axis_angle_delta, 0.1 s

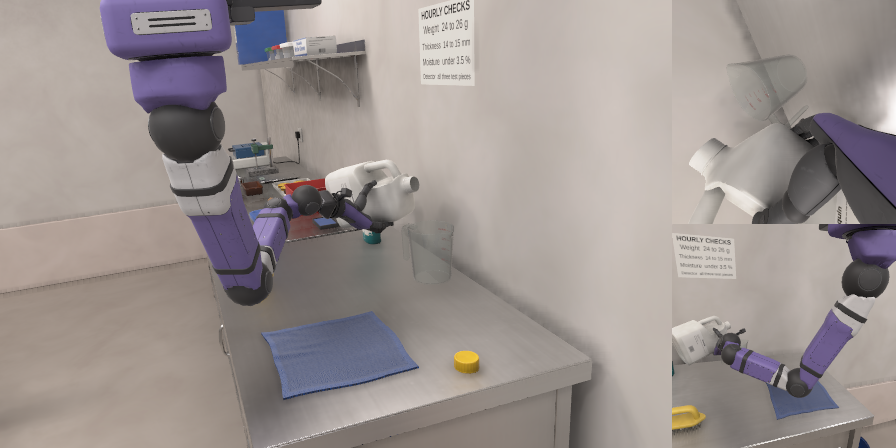R 481 416 206, 87 44 24, 33 -12 -94, 93, tips 15 -7 122, 20 112 115, 4 112 119, -13 113 115, -29 105 96. Base. Camera -23 -895 579, 26 92 -29, 95 -30 -8

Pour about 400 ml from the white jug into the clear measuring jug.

position: 0.5 -0.1 0.5; rotation: 0.86 0.45 -0.25 5.2; gripper: 9.0; thumb: 0.6 4.2 -0.3; index: -0.1 -2.1 0.6; middle: 0.0 -1.0 0.2; ring: 0.0 -1.1 0.4; little: 0.0 -1.1 0.6
base: 0.0 0.0 0.0
